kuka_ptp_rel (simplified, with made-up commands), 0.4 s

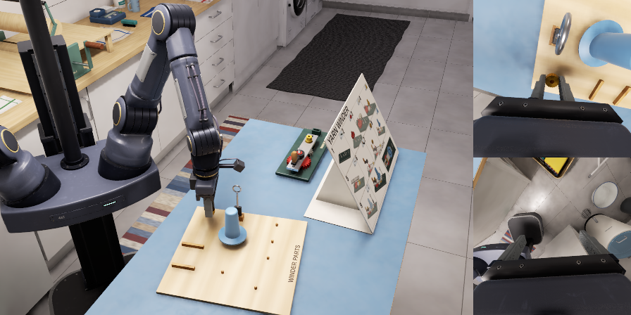R joints 14 3 -4 79 -19 91 -19, 375 -425 1168, 0 0 -100, 0 -100 0, 110. L joints 3 20 -12 118 -24 40 64, 377 303 902, 0 0 -100, 87 -49 0, 26. Torso joints 519. Base. Camera 1341 -19 1768, -76 32 -57, 41 91 -4

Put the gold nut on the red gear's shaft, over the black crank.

R: PTP_REL {A1 -0.01, A2 0.08, A3 0.01, A4 -0.07, A5 0.00, A6 0.01, A7 0.02}
L: PTP_REL {A1 0.42, A2 -9.18, A3 -3.33, A4 2.51, A5 0.87, A6 4.82, A7 6.22}
L: GRIP(0.0)
